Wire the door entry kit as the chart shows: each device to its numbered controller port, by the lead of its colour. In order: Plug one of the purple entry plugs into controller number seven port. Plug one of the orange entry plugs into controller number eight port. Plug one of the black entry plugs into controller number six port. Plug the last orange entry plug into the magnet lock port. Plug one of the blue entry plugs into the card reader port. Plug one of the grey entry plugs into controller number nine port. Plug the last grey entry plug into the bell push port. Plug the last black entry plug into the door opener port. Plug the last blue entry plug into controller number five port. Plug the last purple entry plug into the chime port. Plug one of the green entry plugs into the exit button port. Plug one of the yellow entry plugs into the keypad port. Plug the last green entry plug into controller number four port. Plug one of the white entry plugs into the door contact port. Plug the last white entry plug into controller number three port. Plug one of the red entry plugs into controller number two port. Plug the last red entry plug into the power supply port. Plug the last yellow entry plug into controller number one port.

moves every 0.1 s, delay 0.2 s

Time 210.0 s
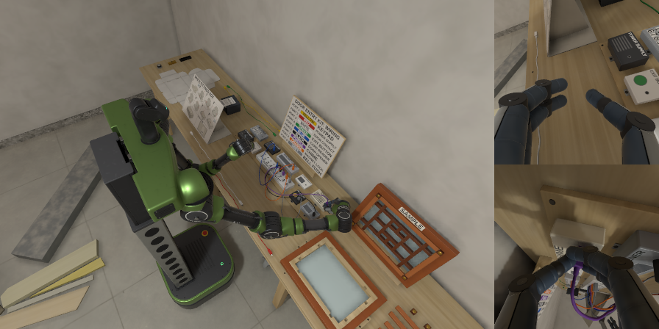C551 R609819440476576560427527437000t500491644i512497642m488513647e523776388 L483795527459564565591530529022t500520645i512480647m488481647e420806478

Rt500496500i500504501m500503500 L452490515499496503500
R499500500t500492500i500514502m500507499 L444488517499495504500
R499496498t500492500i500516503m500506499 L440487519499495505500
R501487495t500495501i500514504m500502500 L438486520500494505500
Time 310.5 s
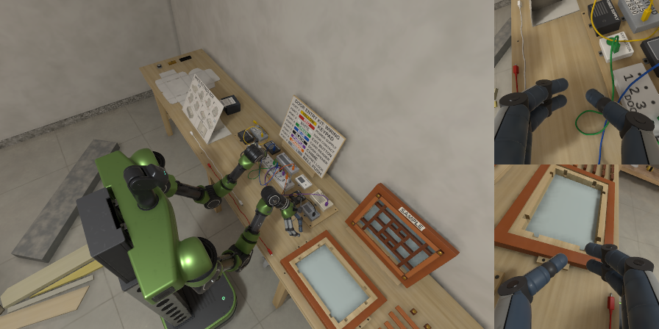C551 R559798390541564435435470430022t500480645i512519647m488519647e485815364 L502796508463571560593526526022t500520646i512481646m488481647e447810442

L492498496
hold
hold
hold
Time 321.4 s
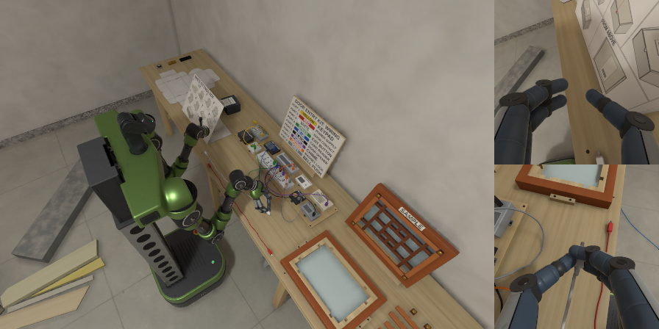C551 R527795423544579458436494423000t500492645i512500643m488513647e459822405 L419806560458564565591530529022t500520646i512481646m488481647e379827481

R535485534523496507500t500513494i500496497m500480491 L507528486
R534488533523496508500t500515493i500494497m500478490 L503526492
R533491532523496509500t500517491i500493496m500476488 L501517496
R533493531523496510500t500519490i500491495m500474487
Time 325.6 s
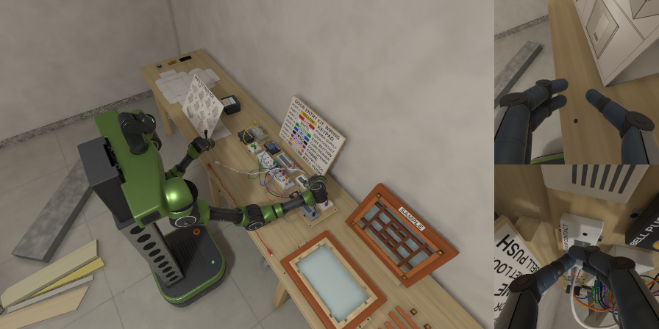C551 R586816476478577560428529437000t500491645i512499643m488512646e504793406 L424818551458564565591530529022t500520646i512481646m488481647e370827475

R499502499
R500504499
R500506499
R499506499
R499506499
R498507499
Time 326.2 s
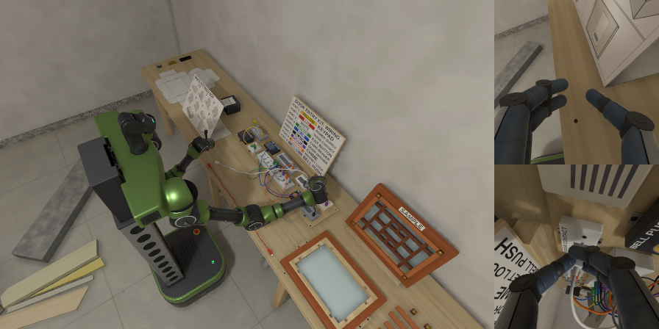C551 R586818476478577560428529437000t500491645i512499643m488512646e504793406 L424818551458564565591530529022t500520646i512481646m488481647e370827475

R499507500
R498507500
R498507501t500510496i500499499
R498509501t500513495i500497499m500482492
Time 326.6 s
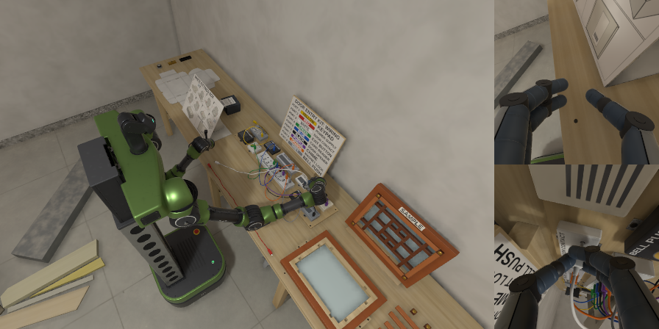C551 R586820476478577560428529437000t500490645i512499643m488512646e504794406 L424818551458564565591530529022t500520646i512481646m488481647e370827475

R498510501t500515493i500495497m500480490
R498510501t500518492i500494497m500478489
R497511501t500520490i500493496m500476488
R497511501t500522488i500491495m500475487
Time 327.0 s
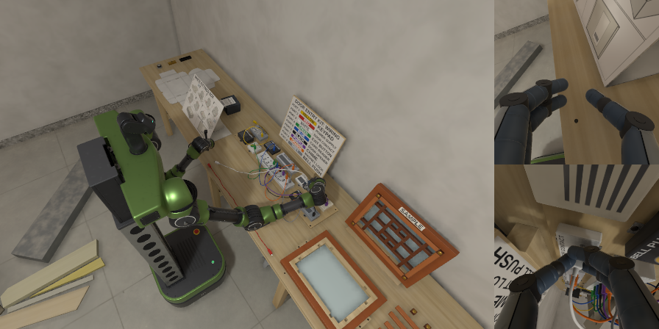C551 R586821476478577561428529437000t500491645i512498642m488512646e504794406 L424818551458564565591530529022t500520646i512481646m488481647e370827475

R497511501
R497509501
R497509501t500521489i500493496
hold
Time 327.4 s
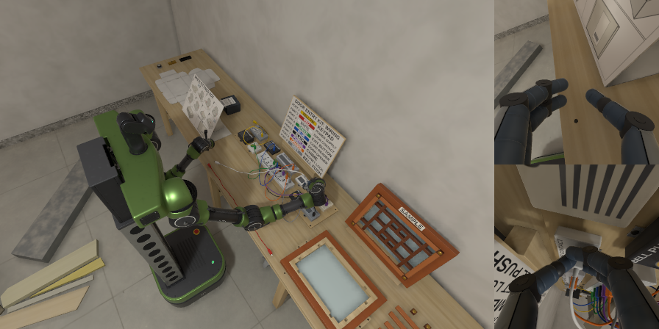C551 R586822476478577561428529437000t500491644i512496641m488512646e503794406 L424818551458564565591530529022t500520646i512481646m488481647e371827475

hold
R497508501
R497505501
R498501500
R498499500
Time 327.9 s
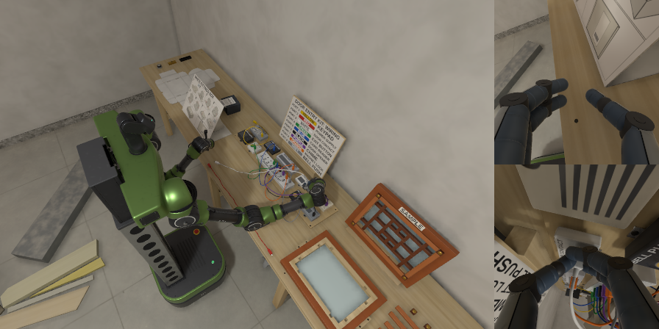C551 R586823476478576561428529437000t500491644i512496641m488512646e504794406 L424818551458564565591530529022t500520646i512481646m488481647e371827475

R499497500
R499497500
hold
Rt500516493i500497498m500478489
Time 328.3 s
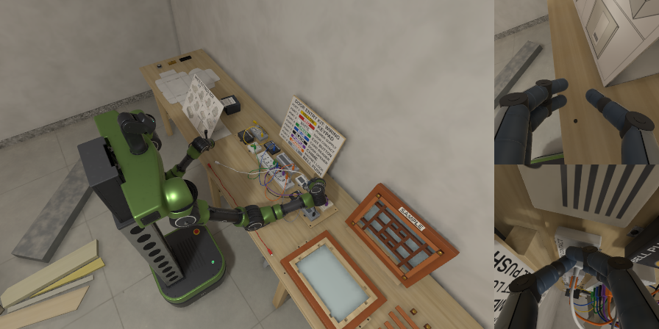C551 R586822476478577560428528437000t500492644i512496641m488512646e504794406 L424818552458564565591530529022t500520646i512481646m488481647e371827475

Rt500510497i500501501m500482492
Rt500508497i500502501m500483492
Rt500511495i500499499m500481491
Rt500506497i500499499m500490496 L499495500
Rt500500499i500499500m500499500 L500485499
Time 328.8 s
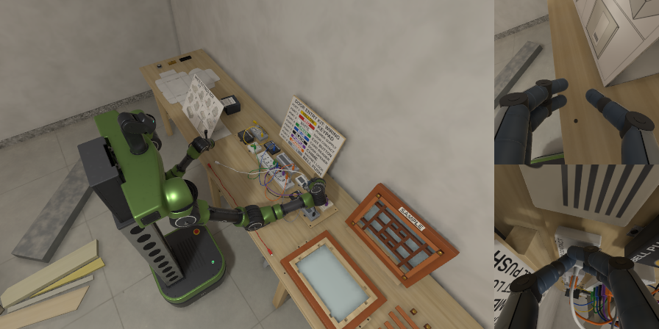C551 R586822475478577560428529437000t500491645i512498642m488512646e504794406 L424818551458564565591530529022t500520646i512481646m488481647e370827475

Rt500499500i500501500m500501500 L503474496500498499500
R499499500t500497500i500503500m500502500 L508465490500496499500
R499500500t500496500i500504500m500503499 L517465481500493500500
Rt500492500i500514502m500507499 L529472469499489500500
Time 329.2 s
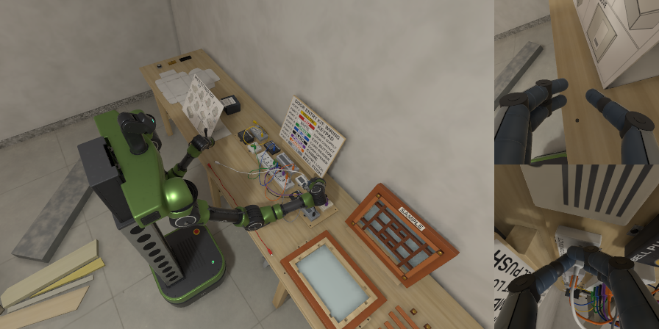C551 R586822476478577560428529437000t500489645i512498642m488515647e504794406 L425811550458564564591530530022t500520646i512481646m488481647e376828478

R499496497501500499500i500516504m500508500 L539483460499486500500
R500489492501500497500t500495500i500514503m500504500 L545492455500484499500
R500479487502501495500i500509502m500499500 L545502456501485498500
R499469482502501493500i500505501 L541511460501487498500
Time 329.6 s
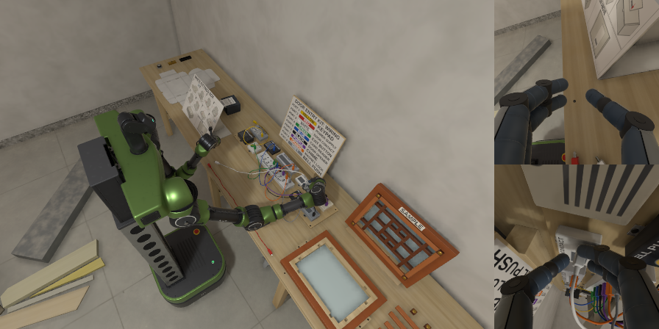C551 R587821475479577560428530437019t500481645i512513645m488522646e503794405 L437804539449564558586530543022t500520646i512481646m488481647e393826483

R496464478502502493500t500499500i500503501 L532520468500489499500
R492463475502502492500 L521527477499492499500
R490465474502502492500 L510530484498494500500
R488470475502501493500 L502529490498496501500
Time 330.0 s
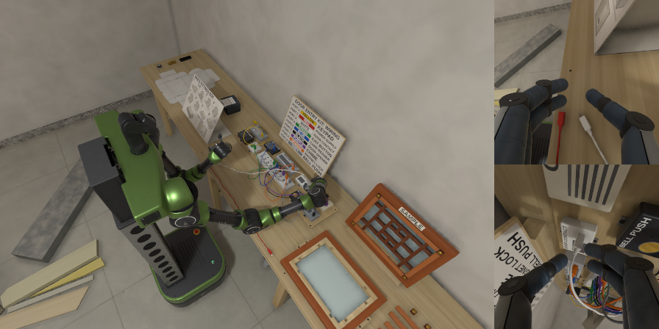C551 R586810468487577563429537440021t500480645i512518646m488519646e501798402 L449809527442564551579528554022t500520646i512481646m488481647e401824481

R488475478502501495500 L499522494
R488480481501501496500 L498513498
R491486486501501497500
R494492492
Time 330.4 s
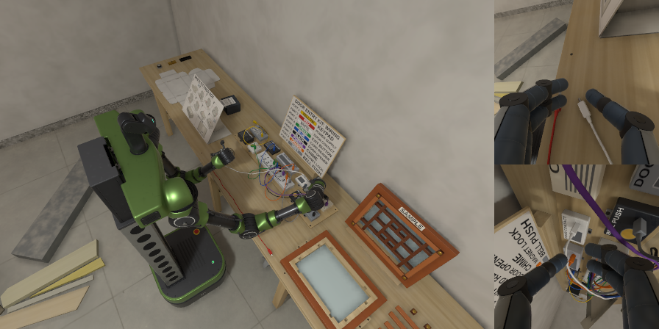C551 R583802460493576564431543442022t500480645i512518646m488519646e497802398 L450817524440564548577530556022t500520646i512481646m488481647e398825480

hold
hold
hold
L501511499
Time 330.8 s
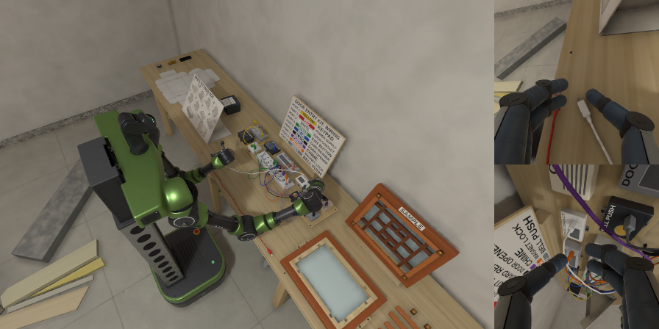C551 R582800458495576565432545442022t500480645i512518646m488519646e496803397 L450818524440564548577530556022t500520646i512481646m488481647e398825480

L504522497500501500500
L505529496500502500500
L505530497
L503527498
L501521499500501499500
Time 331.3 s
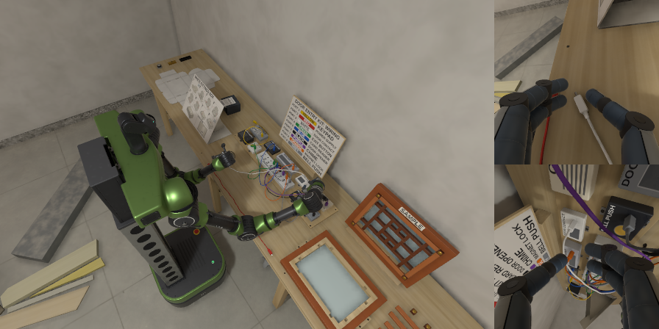C551 R582800458495576565432545442022t500480645i512518646m488519646e496803397 L451825523440564548578530555022t500520646i512481646m488481647e395825480

L499513499
hold
Lt500501500
hold
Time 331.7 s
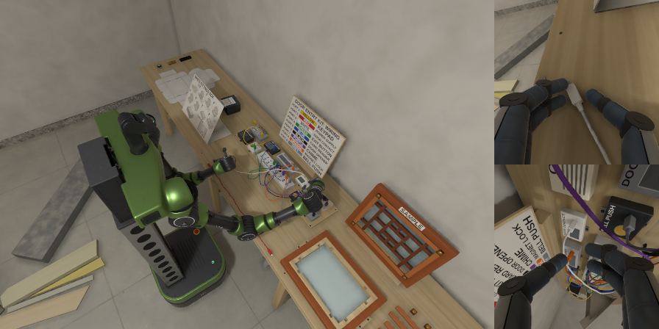C551 R582800458495576565432545442022t500480645i512518646m488519646e496803397 L452831523441564549578529555021t500519645i512481646m488481647e393826479

L499503500
hold
Lt500497501i500505500m500505500
Lt500497501
Lt500496501i500505500m500505500
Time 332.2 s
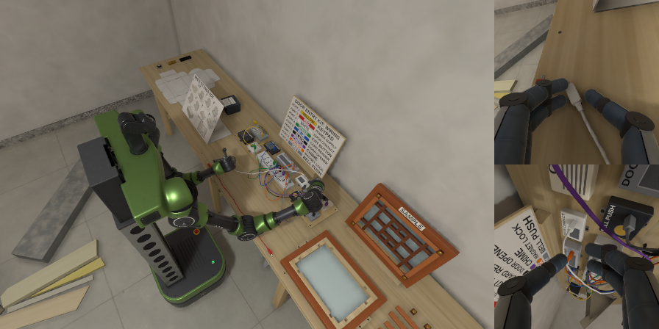C551 R582800458495576565432545442022t500480645i512518646m488519646e496803397 L452831523442564550578529555019t500518645i512482647m488482647e393826479

Lt500496500i500505500m500506500
Lt500496500i500505500m500506500
Lt500501500i500505500m500501500
Lt500501500i500505500
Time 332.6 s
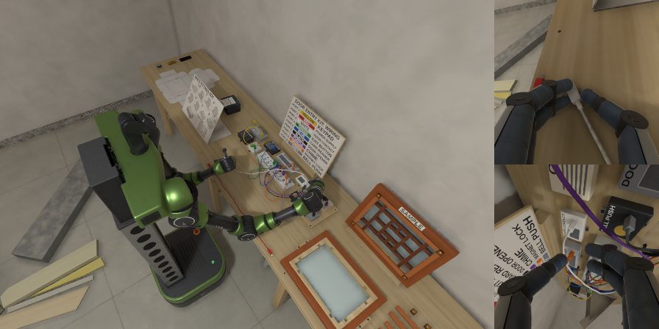C551 R582800458495576565432545442022t500480645i512518646m488519646e496803397 L452831523442564549578529555008t500513645i512488647m488487647e393826479

Li500505500
Lt500499500i500501500m500502500
Lt500490496i500506497m500509497
Lt500481491i500513493m500517493
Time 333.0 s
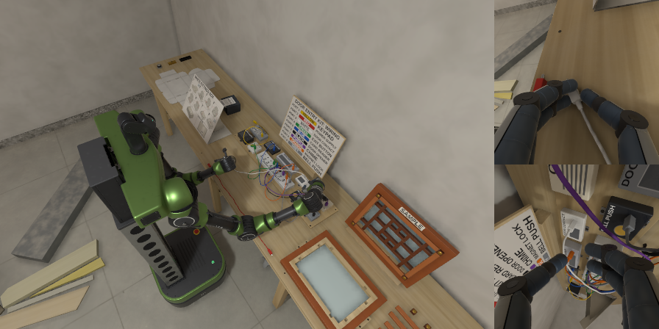C551 R582800458495576565432545442022t500480645i512518646m488519646e496803397 L452831523441565549578530555006t500513645i512493647m488487647e393826479

Lt500476486i500518490m500523489
R496498497498500500500 Lt500480488i500513492m500524488
R492497491495501500500 Lt500481490i500510494m500525488
R488497484491503499500 Lt500482491
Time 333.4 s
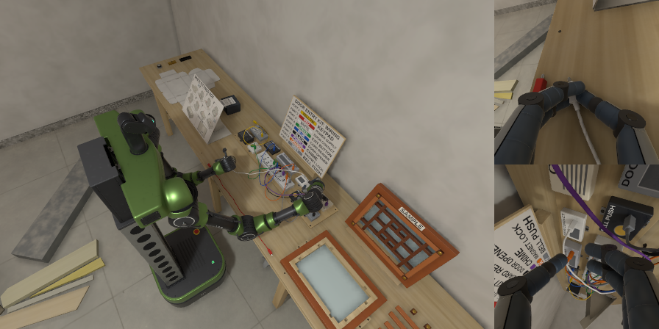C551 R582800458495576564432544442022t500480645i512518646m488519646e496803397 L452831523441565549578530555000t500507642i512502642m488487647e393826479

R484496479487504499500 Lm500526488
R483496476483505499500
R482495475480506499500
R482496475479506499500
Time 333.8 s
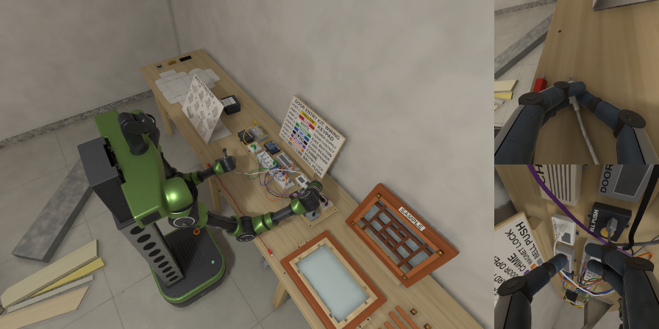C551 R578799451498584554430537439022t500480645i512518646m488519646e495805396 L452831523441565549578530555000t500507642i512502642m488487647e393826479

R482496476478506499500
R482496477477506499500 L498497500500500498500
R483496478477507499500 L499488499500500494500
R484496479477507499500 L500476499501501490500
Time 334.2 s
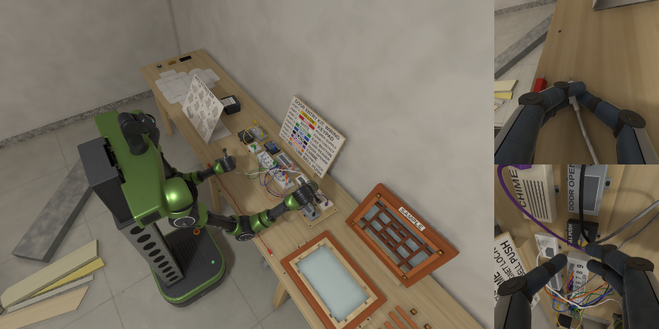C551 R572799442502595532426523437022t500480645i512518646m488519646e494805399 L452831523442565549578529555000t500507642i512502642m488487647e393826479

R484496479477507499500 L502465498502501485500t500488495i500505498m500523489
R485496479477507499500 L504458497501502482500t500494498i500501500m500518492
R485497480477506499500 L505454497500503479500t500496499i500499501m500516493
R485497481477506499500 L507455497498504478500
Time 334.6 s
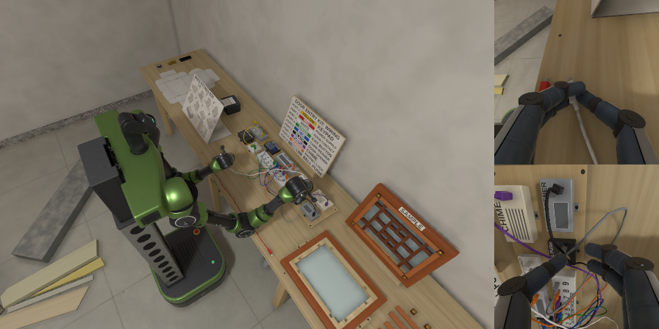C551 R567798435505600506421508440022t500480645i512518646m488519646e493805403 L453822522452572550583517554000t500508643i512501643m488487647e393826479

R485497481477506499500 L508458498497506478500
R485497481477507499500 L510462498497508478500
R485498480477507499500 L513465498496510478500
R485498479477507499500 L518468497495512479500
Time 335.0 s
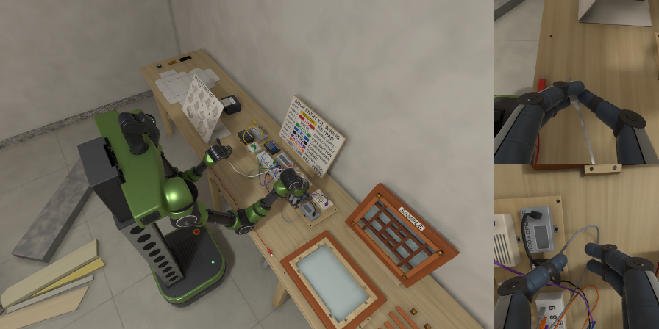C551 R563797427506598479416493446022t500480645i512518646m488519646e491805407 L457808521476583550588496548000t500509644i512500643m488487647e396825480

R484498479477507499500 L523470497495514480500
R484498478477507499500 L528472496495515482500
R484498477477507498500 L531473496495516482500
R484498477478506498500 L534474494494517483500
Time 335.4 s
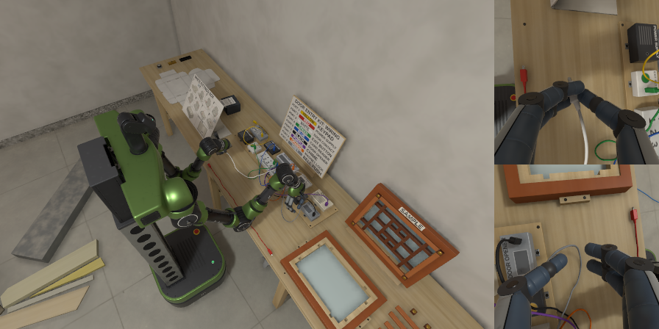C551 R558797420504589454412481456022t500480645i512518646m488519646e487807411 L465798520503588547591478535000t500509644i512500643m488487647e400824481

R484498477479506499500 L536475492494518484500
R484498477481505499500 L537477489494519485500i500501499m500516493
R485498478484505499500 L537479488493520486500t500491497i500503499m500518492
R486499479486504499500 L538480487492520487500t500488495i500505497m500520490
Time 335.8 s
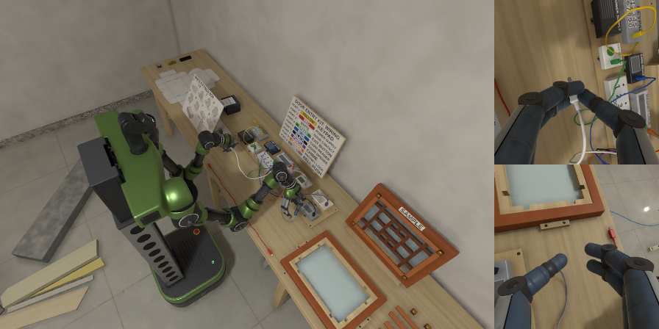C551 R553796411502575434409474468022t500480645i512518646m488519646e482810412 L478789518528588538591463519000t500509644i512500643m488487647e406822484

R487498481489503500500 L539481487491520488500t500485493i500507496m500522489
R490499485492502500500 L542486489489520490500t500483492i500508495m500524488
L546492493487519492500t500481491i500509495m500526487
R497499496 L549498498484518495500t500481490i500510495m500527486
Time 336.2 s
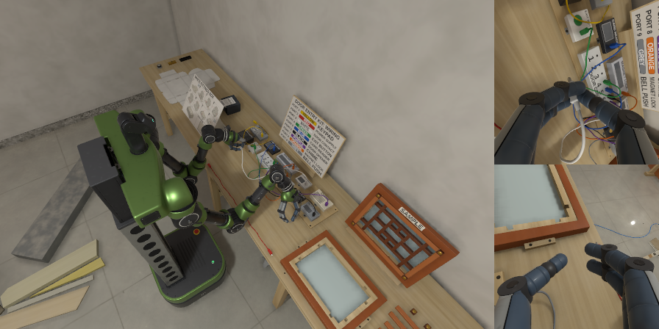C551 R549795405499566425408470475022t500480645i512518646m488519646e479812411 L492783513547586520588452502000t500509644i512502642m488487647e411820489

L551503503482517497500t500481490
L550507509480515499500
L548509514479513501500
L545513517478510503500
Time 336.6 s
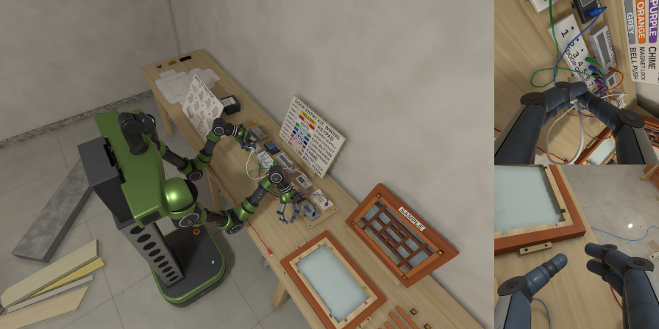C551 R548795404499564424408470476022t500480645i512518646m488519646e478813410 L509784512552585494585448495000t500508644i512503642m488487647e419815497

L542517518478508505500
L538522518477506507500
L533527518477504508500
L527532517479503509500m500528485
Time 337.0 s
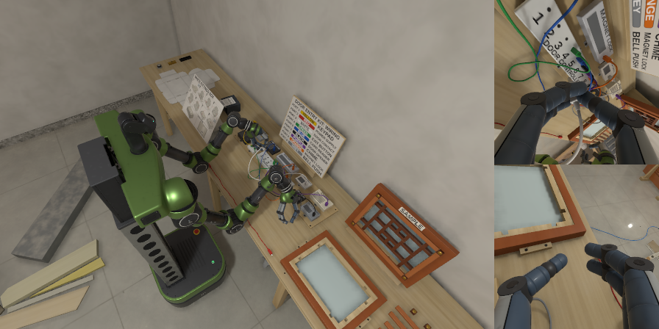C551 R548795404499564424408470476022t500480645i512518646m488519646e478813410 L524789517545583467588452498000t500508644i512503642m488487647e426808505

L522536514482501511500
L517539511485500512500
L512539507489500512500
L507536504492500511500
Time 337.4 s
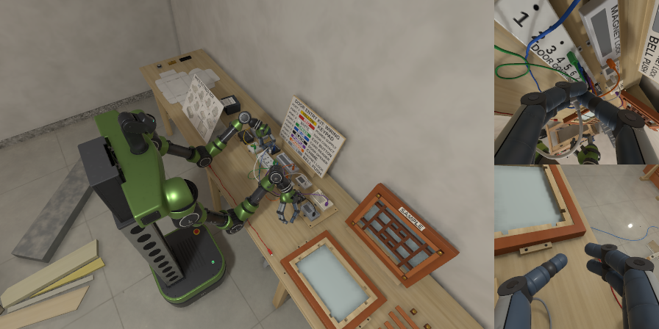C551 R548795404499564424408470476022t500480645i512518646m488519646e478813410 L532800522534578447593464505000t500508644i512503642m488487647e431802511

L503531502494500510500
L501522501496500508500
L500512500t500483492i500507496m500527486
Lt500489496i500503498m500522489
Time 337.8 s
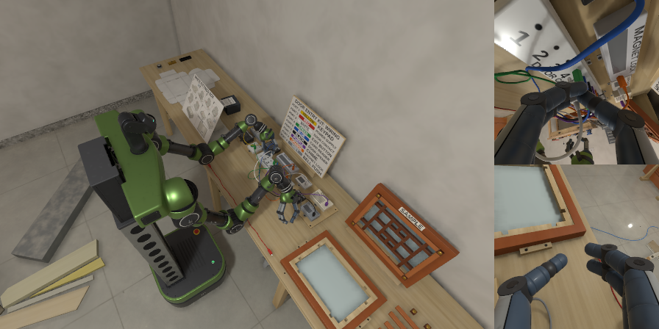C551 R548795404499564424408470476022t500480645i512518646m488519646e478813410 L534811523524577440597476508000t500508644i512503642m488487647e433799513

Lt500495499i500499501m500518492
L499500500
hold
Lt500492497m500517492
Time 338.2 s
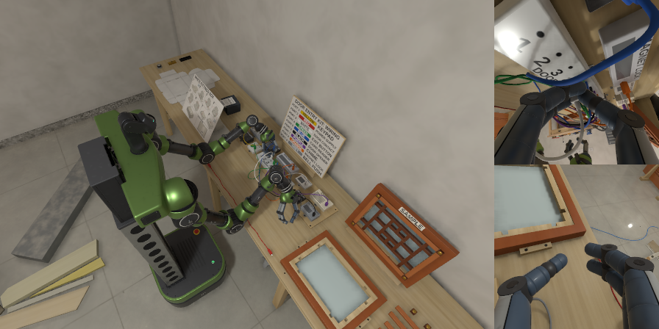C551 R548795404499564424408470476022t500480645i512518646m488519646e478813410 L534813523523577440597478508000t500510645i512502643m488488647e433799513

L499499500500499499500
L499501499502499495500
L498502499504500492500
L498503498506500490500
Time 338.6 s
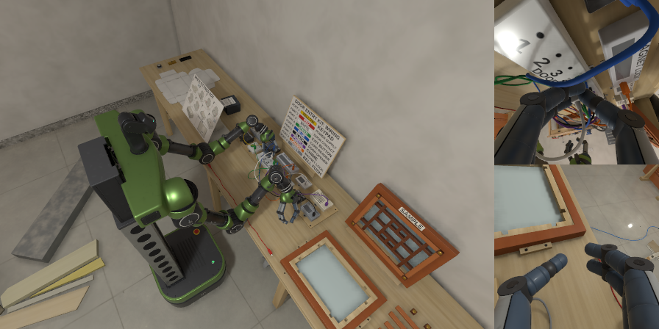C551 R548795404499564424408470476022t500480645i512518646m488519646e478813410 L535813523524577441597476509000t500510645i512502643m488488647e433800512

L498503499505500490500
L499506499504500493500
L499507499502500496500
L499508499t500488494i500501499m500513496
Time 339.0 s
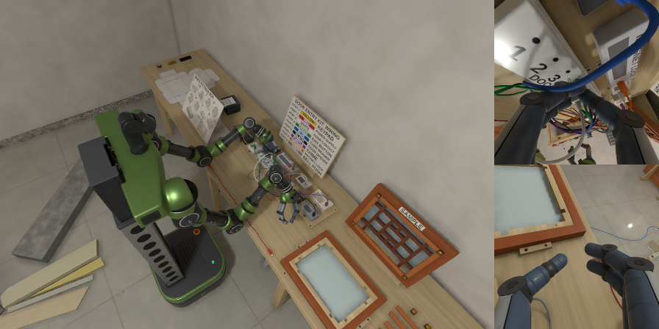C551 R548795404499564424408470476022t500480645i512518646m488519646e478813410 L534814523532577445594465507000t500510645i512502643m488488647e429804510

L499507499
L499507499
L499507499
L499509499t500488495i500503499m500516494
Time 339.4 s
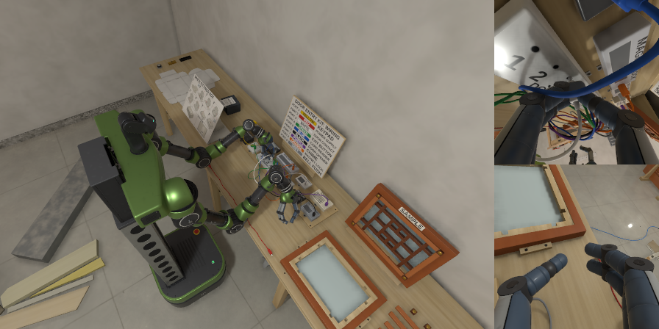C551 R548795404499564424408470476022t500480645i512518646m488519646e478813410 L535817523533577445593464506000t500509644i512501643m488487648e428805509

L499510499t500485493i500505497m500518492
L499511499t500483491i500507496m500520491
L499512498t500480489i500509495m500522490
L500511498t500478488i500510495m500523489
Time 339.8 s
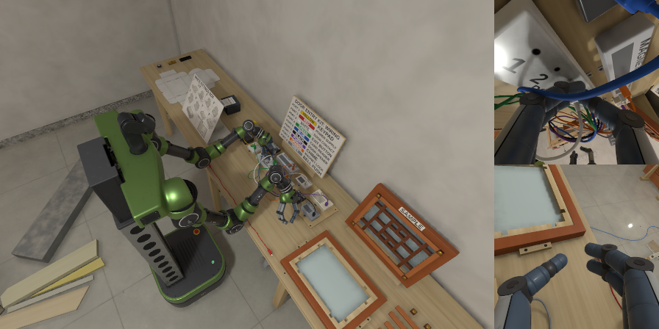C551 R548795404499564424408470476022t500480645i512518646m488519646e478813410 L534818523534577445593464507000t500508644i512502643m488488647e428805509

L500511498t500477487i500511494m500525488
L500509498
L499509498
L499510498
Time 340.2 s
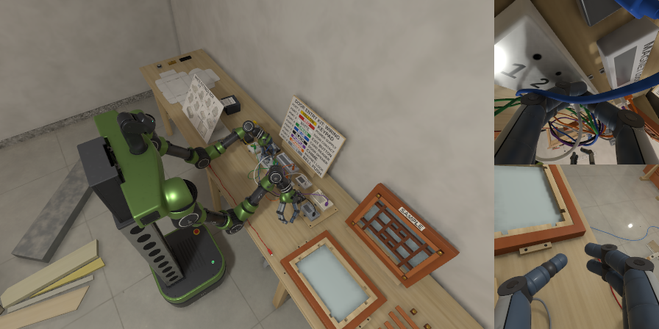C551 R548795404499564424408470476022t500480645i512518646m488519646e478813410 L534819523534576445593464507000t500508643i512504642m488487647e428805509

hold
hold
L500509498
L500505498
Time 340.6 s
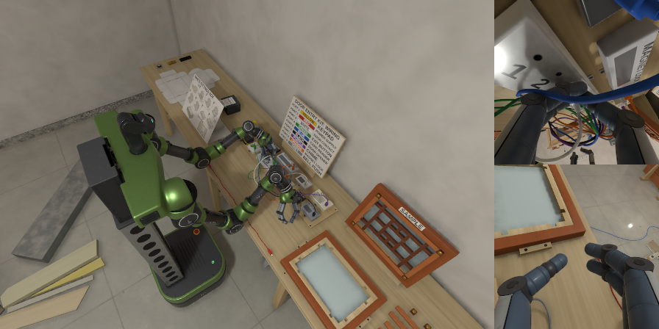C551 R548795404499564424408470476022t500480645i512518646m488519646e478813410 L534819523534576445593463507000t500508643i512504642m488488647e427805509

L500502499
L500499499
L500498500
hold
